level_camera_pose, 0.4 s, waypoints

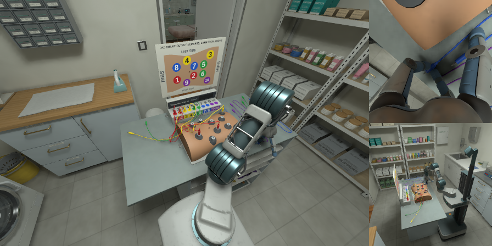R 458 672 506, 0 100 0, 88 0 47, 7, tips 0 -13 157, 112 0 147, 0 13 157, -112 0 148. Base. Camera 1570, 0 71 70, 100 0 0
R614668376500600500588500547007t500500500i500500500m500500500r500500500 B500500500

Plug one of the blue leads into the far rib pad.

R615654377500600500588500547000t500502499i499500500m500497498
